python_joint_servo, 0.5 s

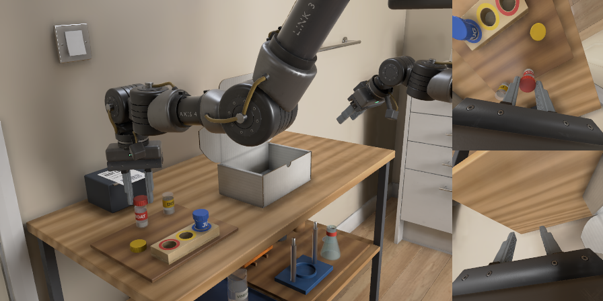R joints -7 0 0 109 0 -57 1, 513 -259 937, 71 0 -71, 0 100 0, 49. L joints 25 7 17 66 -12 -93 -41, 554 400 876, 0 -1 -100, 56 83 -1, 31. Torso joints 945. Base. Camera -248 773 1265, 75 -58 -32, -62 -79 -4
right.servo_j([-0.119, 0.009, -0.008, 1.900, 0.000, -0.995, 0.009])
right.gripper.move(0.049)
left.servo_j([0.440, 0.129, 0.296, 1.153, -0.211, -1.616, -0.709])
left.gripper.move(0.031)
torso.move(0.945)
base.move(0.000, 0.000, 0.000)

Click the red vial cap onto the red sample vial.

right.servo_j([-0.119, 0.009, -0.008, 1.900, 0.001, -0.995, 0.008])
left.servo_j([0.443, 0.133, 0.296, 1.142, -0.211, -1.605, -0.710])
left.gripper.move(0.000)
